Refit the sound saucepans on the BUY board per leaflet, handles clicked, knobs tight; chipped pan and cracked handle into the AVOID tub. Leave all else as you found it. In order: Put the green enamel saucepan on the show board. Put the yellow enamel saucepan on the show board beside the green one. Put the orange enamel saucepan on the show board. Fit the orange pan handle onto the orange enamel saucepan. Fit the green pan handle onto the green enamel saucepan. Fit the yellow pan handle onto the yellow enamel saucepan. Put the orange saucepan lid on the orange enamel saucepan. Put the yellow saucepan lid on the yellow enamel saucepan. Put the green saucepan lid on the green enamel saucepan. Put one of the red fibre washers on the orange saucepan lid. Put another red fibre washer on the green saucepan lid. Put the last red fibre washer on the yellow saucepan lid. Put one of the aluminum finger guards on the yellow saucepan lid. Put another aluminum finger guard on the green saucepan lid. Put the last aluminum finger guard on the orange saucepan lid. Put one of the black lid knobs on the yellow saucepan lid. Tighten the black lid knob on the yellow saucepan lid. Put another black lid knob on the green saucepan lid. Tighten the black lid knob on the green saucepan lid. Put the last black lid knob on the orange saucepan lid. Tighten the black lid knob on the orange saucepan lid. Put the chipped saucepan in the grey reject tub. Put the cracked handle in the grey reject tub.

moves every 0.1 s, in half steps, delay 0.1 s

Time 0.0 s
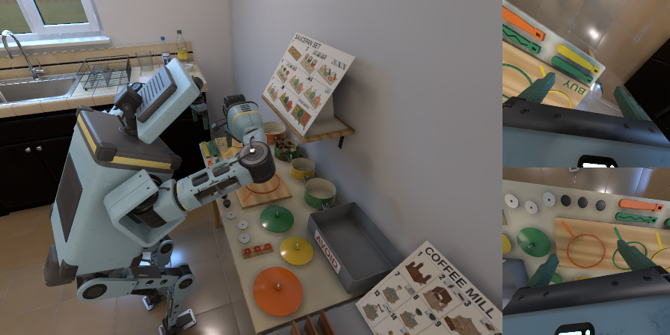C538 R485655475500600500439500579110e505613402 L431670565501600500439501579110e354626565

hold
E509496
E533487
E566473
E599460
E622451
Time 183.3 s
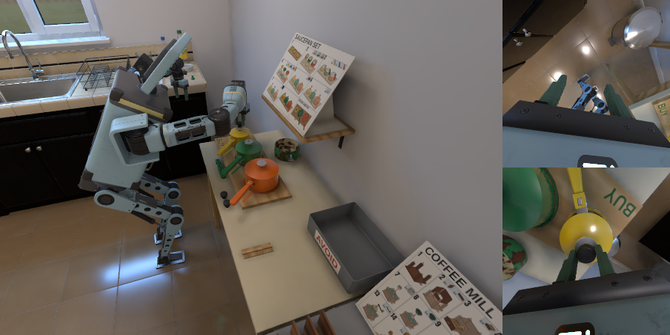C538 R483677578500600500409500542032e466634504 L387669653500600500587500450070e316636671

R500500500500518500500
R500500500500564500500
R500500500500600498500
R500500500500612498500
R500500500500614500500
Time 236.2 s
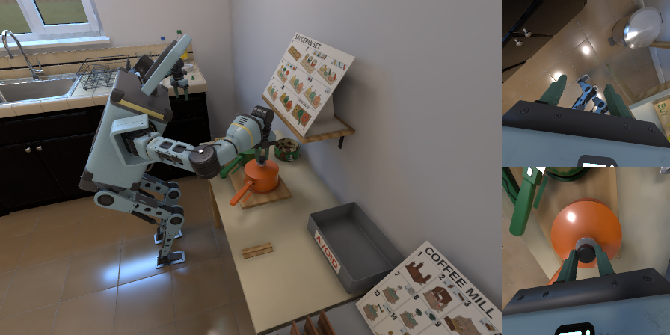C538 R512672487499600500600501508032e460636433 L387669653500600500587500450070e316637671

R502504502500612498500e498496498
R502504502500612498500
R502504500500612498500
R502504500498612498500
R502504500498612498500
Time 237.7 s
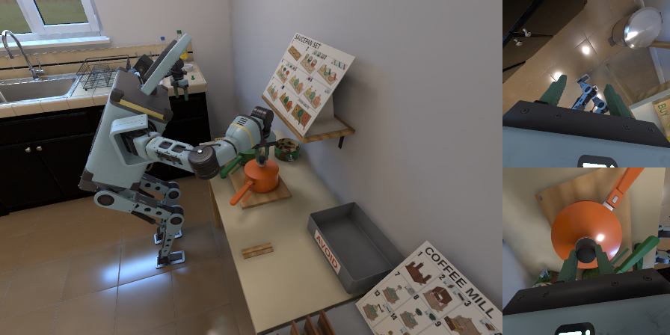C538 R512672487501600501400501496032e460635432 L387669653500600500587500450070e316637671

R500504500500564502500
R500504500500522502500
hold
hold
R500500500500500500500
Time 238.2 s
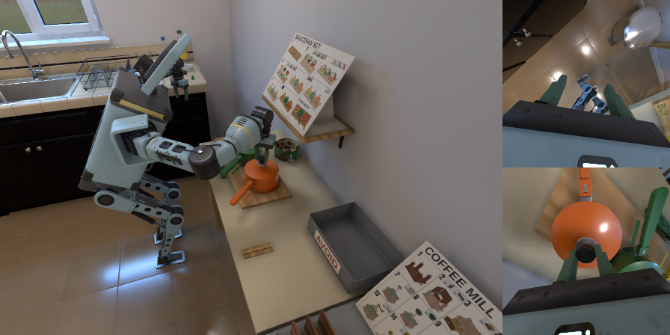C538 R512672487501600501406500535032e460635432 L387669653500600500587500450070e316637671

hold
hold
hold
R500500500500500500511
hold
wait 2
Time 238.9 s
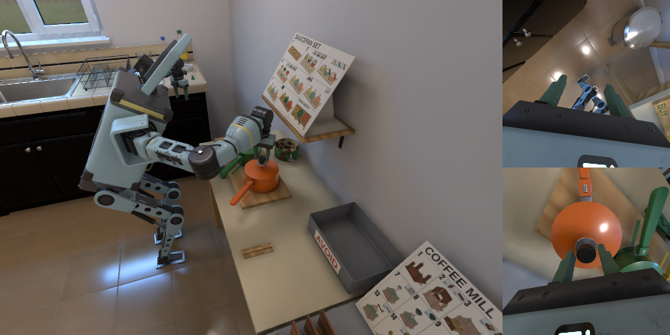C538 R512672487501600501406500535043e460635432 L387669653500600500587500450070e316637671

R500500500500496500500
R500502500498462502500
R500504498498418502500
R500504500498394502500
R500500500498388502500
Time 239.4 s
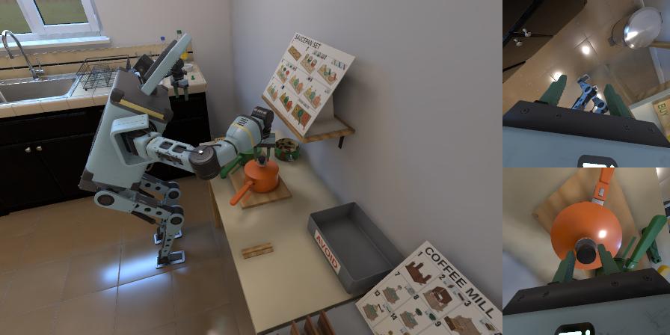C538 R512673487500600499404499474043e460636433 L387669653500600500587500450070e316637671

R500500500500386502500
R500500500500386500500e496496494
R500500500500386500500
R500498500500386500500
R502500500500386500500
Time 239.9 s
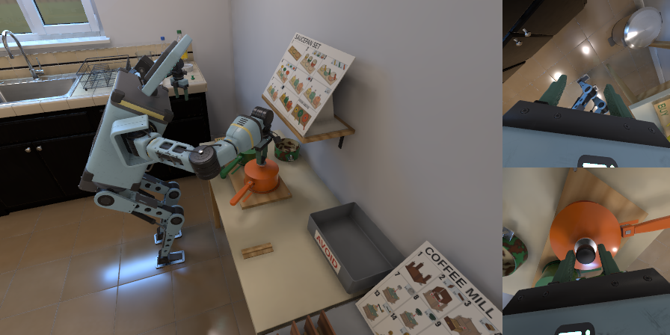C538 R512673487501600499468499405043e460636433 L387669653500600500587500450070e316638672

R500502500500386502500
R500500502500386502500
R500500502500386500500e498494498
R500500500500386500500
R500500500500386500500
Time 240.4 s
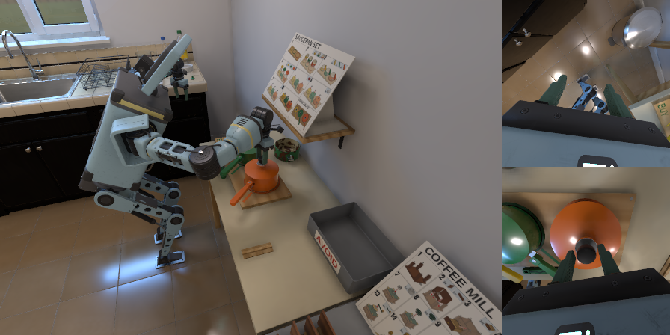C538 R512673487501600500569499428043e460636432 L387669653500600500587500450070e316637671

R500502500500386502500
R500500500500386502500
R500500500500384502500
R500500500500384500500
R500500500500386500500e500494500
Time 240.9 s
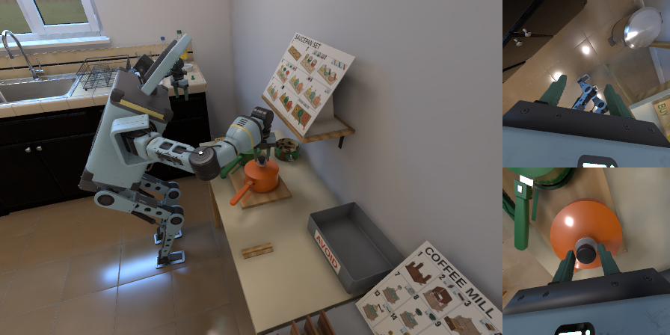C538 R512673487500600500596499529043e460637433 L387669653500600500587500450070e316637671

R500500500500386502500
R500500500500386502500
R500502500500386500500
R500500500500386500500
R500500500500386502500
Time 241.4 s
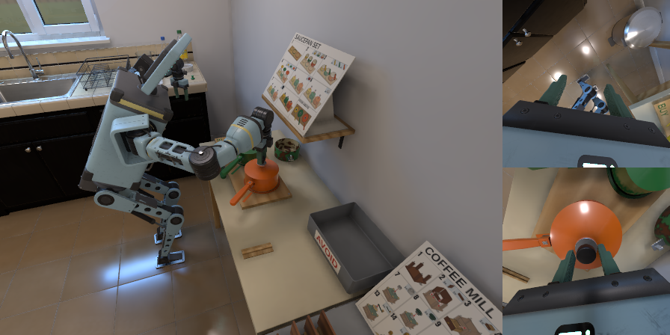C538 R512673487500600501519500598043e460637433 L387669653500600500587500450070e316637671

R500500502500386502500
R500500500500386500460e502494502
R500498500500420500460
R500498500500468500466
hold
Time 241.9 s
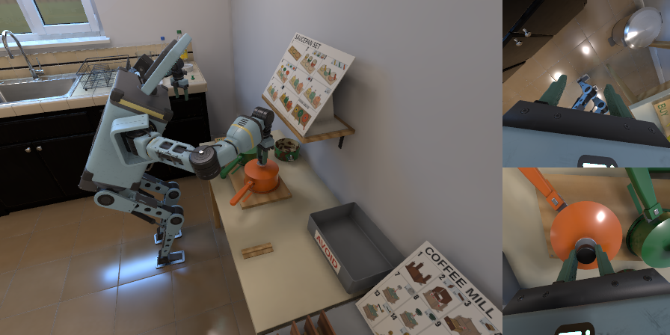C538 R512673487499600500443500582032e460636433 L387669653500600500587500450070e316637671

hold
R500498500500534500500
R500498500500582500500
R500498500500608500500
R500498500500614500500
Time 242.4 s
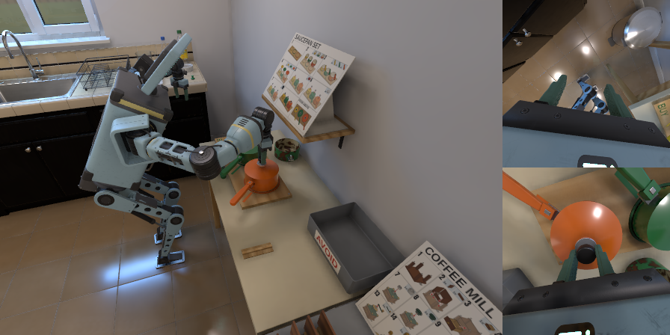C538 R512673487499600500501500600032e460637433 L387669653500600500587500450070e316637671

R500498500500614498500e498494496
R500498500500614498500
R500498500500614498500
R500500500500616498500
R500500502500616498500
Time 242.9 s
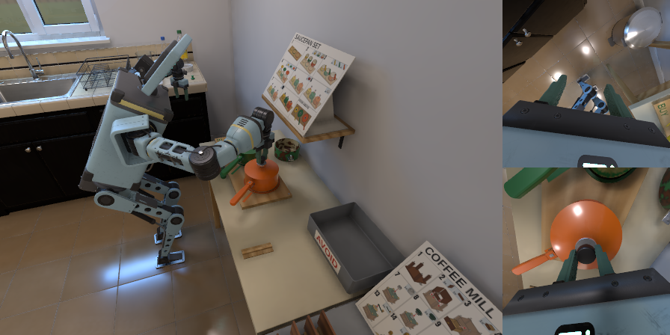C538 R512673487500600501590500545032e460637433 L387669653500600500587500450070e316637672

R500500502500614498500e500496500
R500500500500614498500
R502500500500614498500
R502500500498614498500
R502500500498616498500
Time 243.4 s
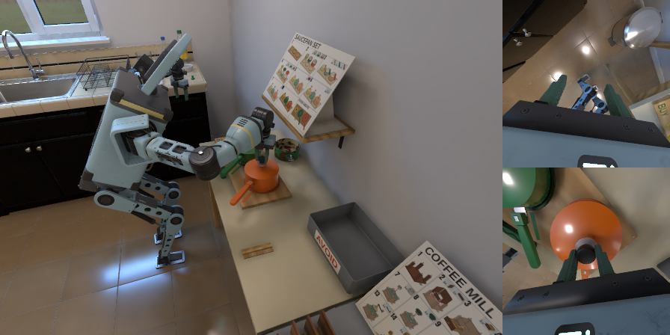C538 R512673487500600501581500442032e460637433 L387669653500600500587500450070e316637671

R500500500498616498500e498494498
R500500498498614498500
R500500498498614498500
R500500498498614498500
R500500498498614498500
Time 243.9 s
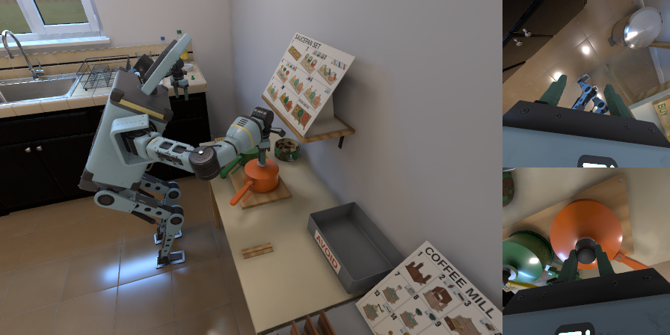C538 R512673487500600501486501401032e460636433 L387669653500600500587500450070e316637671

R500500498498616500500e500494500
R500500498498616500500
R500500498498614500500
R500500500498614500500
R500500500498616500500
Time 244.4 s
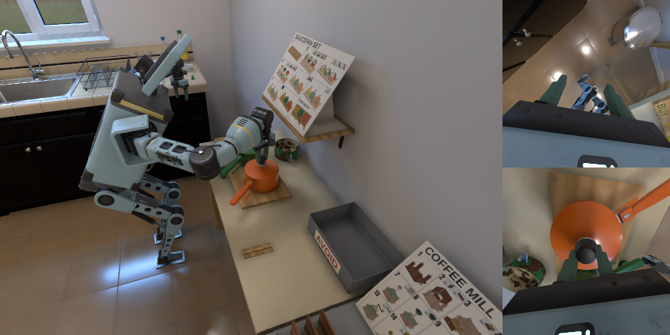C538 R512673487500600500405500468032e460636433 L387669653500600500587500450070e316638672

R500500500498616500500
R500500500500612500500e500496500
R500500500500580500500
R500500500500534500500
hold
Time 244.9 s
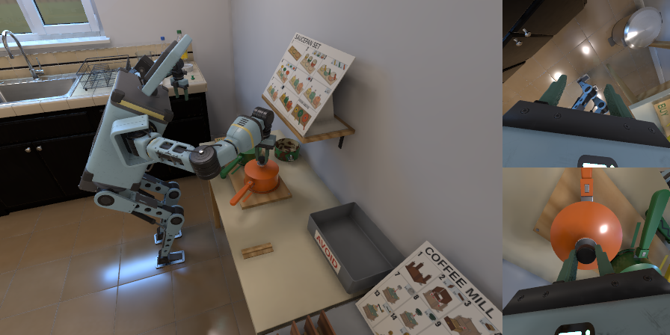C538 R512673487500600500407500535032e460636433 L387669653500600500587500450070e316638672

hold
R498500500500500500511
hold
hold
hold
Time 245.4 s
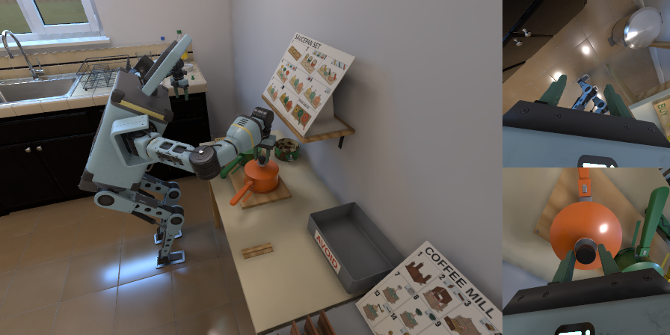C538 R512673487500600500407500536043e460636433 L387669653500600500587500450070e316638672

R502500500500484500500
R502500500500442500500
R500502500500404500500
R498500500500388502500
R500500500500384502500e498496498
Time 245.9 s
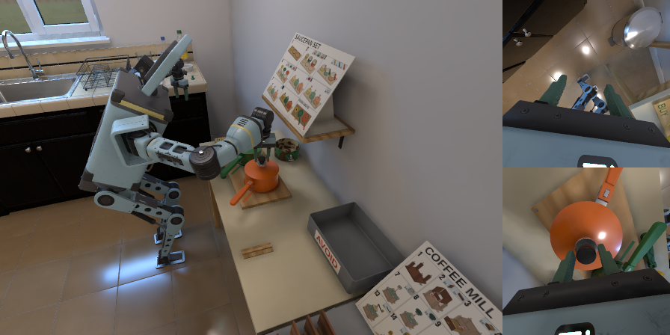C538 R512674487499600499407499464043e460637433 L387669653500600500587500450070e316638672

R500500500502384500500
R500500500500386500500
R500500500500386500500
R500500500500386502500
R500500500500386500500
